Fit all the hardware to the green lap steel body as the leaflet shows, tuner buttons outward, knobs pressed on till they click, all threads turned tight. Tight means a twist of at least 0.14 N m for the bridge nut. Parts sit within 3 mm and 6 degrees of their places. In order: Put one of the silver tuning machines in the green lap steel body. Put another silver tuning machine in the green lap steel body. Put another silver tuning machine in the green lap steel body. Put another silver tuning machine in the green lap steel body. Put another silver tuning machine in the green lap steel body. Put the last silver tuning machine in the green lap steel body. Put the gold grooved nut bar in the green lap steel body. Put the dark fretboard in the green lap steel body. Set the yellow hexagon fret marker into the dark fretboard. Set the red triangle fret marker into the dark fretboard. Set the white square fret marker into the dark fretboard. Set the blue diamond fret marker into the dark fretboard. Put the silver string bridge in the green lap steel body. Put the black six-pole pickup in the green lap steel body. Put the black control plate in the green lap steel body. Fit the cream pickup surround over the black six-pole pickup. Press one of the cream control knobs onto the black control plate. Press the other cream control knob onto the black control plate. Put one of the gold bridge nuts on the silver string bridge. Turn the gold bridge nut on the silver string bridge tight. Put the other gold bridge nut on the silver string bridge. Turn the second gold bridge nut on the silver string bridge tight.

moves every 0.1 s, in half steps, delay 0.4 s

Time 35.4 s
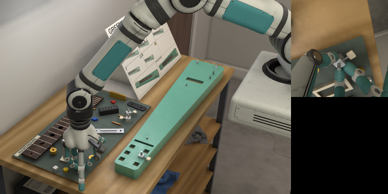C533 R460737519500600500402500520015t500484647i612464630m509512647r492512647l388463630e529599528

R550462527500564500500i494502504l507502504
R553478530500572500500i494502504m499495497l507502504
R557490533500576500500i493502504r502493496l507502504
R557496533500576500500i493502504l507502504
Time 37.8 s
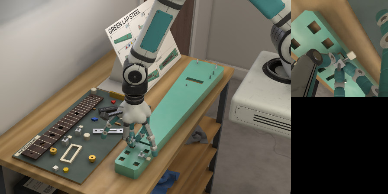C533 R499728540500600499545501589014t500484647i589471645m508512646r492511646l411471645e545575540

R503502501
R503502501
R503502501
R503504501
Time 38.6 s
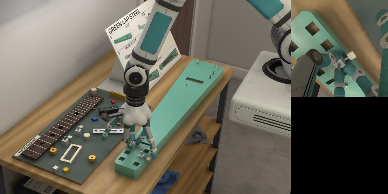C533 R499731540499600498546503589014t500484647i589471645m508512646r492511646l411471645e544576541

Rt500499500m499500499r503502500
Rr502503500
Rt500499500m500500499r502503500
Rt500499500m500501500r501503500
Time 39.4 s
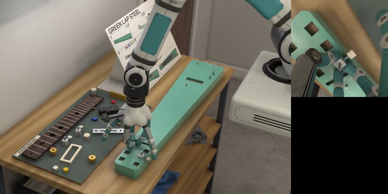C533 R499731540498600498546503589017t500483647i589471645m509513646r490511647l411471645e543576541

R503488501t500499500i515495491m501502500r498502500l485495491
R503466503500498500500i516495490m501502500l484495490
R501460519500484500500i514495490l487496491
R499472546500460500500i509497493l491497493
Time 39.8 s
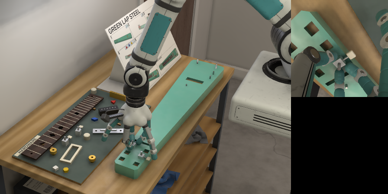C533 R499731540498600498546503589022t500480647i589471645m511515646r489515647l410471645e543576541

R495486571500440500500i506498495l494498495
R495494587501430502500
R494498591503424501500l498499498
R494500591503422501500i501500499
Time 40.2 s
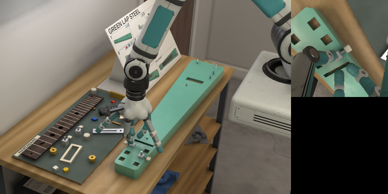C533 R499726543499600498538503592026t500479647i608465633m512517646r488516646l392465634e547573542

R494500589503422501500i501500499
R494498589503422501500
R494498591503422501500
R494498591503422501500
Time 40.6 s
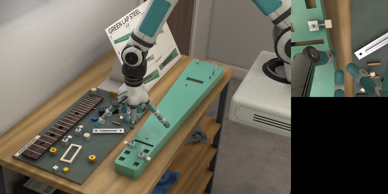C533 R497725561499600498486502599026t500479647i612463630m512517646r487517647l388463630e547573551

R495502582503430501500
R497510566503442501500
R498518542503462501500
R501522519502482499500
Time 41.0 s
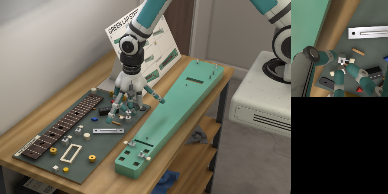C533 R495725580500600498435501576026t500479647i613463629m512517646r487517647l388463630e547576561

R502518504
R502508499
hold
hold
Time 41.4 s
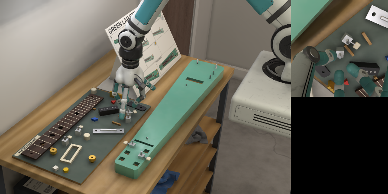C533 R494727592500600499413500549026t500479647i613463629m512517646r487517647l388463630e547580569

R504502498495490504500
R506508498492482506500
R504514500493486503500
R503518501496496502500
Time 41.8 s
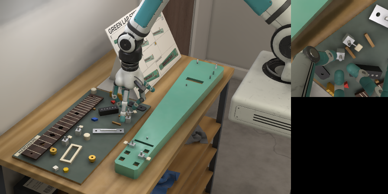C533 R494730592500600500411500546026t500479647i613463629m512517646r487517647l388463630e545582569

R503522501
R504522500
R502516499
R502508499
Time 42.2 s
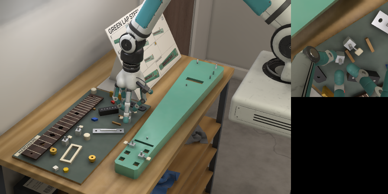C533 R494732592498600495408500538026t500479647i613463629m512517646r487517647l388463630e545583571

hold
hold
hold
Rt500502500m500499500r501499500
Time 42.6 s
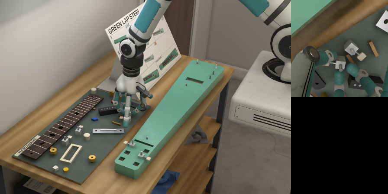C533 R494737592498600495408500539026t500479647i613463629m512517646r487517647l388463630e543586572

R503500501t500506500m498496500r503496500
hold
Rt500506500m497496500r503496500
Rt500506500m497496500r504496500
Rt500503498m499499499r502499499
Rt500505496i497501502m497497497r503496497l501501501
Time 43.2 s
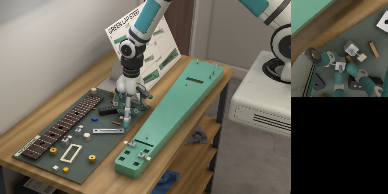C533 R495737592498600495408500539020t500483647i613463629m511515646r489515647l388463630e543587572

R503498501t500508494i494502505m495494495r504494495l505502504
R503480501i494502505l507503506
R503460497t500507496i494502505m496495497l507502505
R507442480500508500500i494502505l504501503
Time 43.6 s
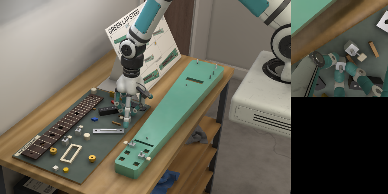C533 R495737592498600495408500539017t500485648i612463629m510514647r490513648l388463630e543587572

R513436458500518500500i494502504
R521452426500530500500i494502504l499500499
R528474402500540500500i494502504l499500499
R531490392500544500500i493502504
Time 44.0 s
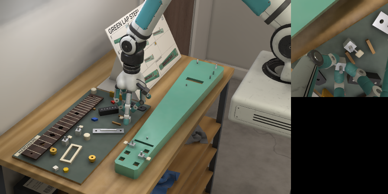C533 R495732591498600495408500540015t500486646i605466635m510513646r490513646l400467640e545584571

R531496392498546501500i493502504
R531498392498546501500i493502504r505495497
R531498392498546501500
R533498391498546501500
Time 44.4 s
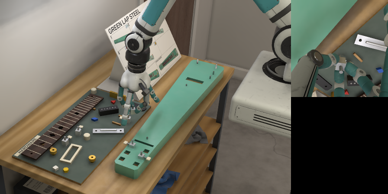C533 R498724577497600496418499557015t500486646i599468640m510513646r490513646l403469642e550573561

R532500394497544499500
R525508414497536499500
R519516440500526500500
R511522469500514500500
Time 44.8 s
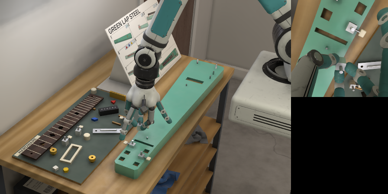C533 R505723551495600498445499584015t500486646i591470644m510513646r490513646l404469643e552569549

R504520490498506501500
hold
R502502504
hold
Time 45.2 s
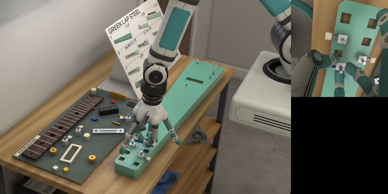C533 R510726534495600499466499594015t500486646i590471645m510513646r490513647l405469643e552568537

R503498501
hold
R502502499501500497500
R502504499504502494500
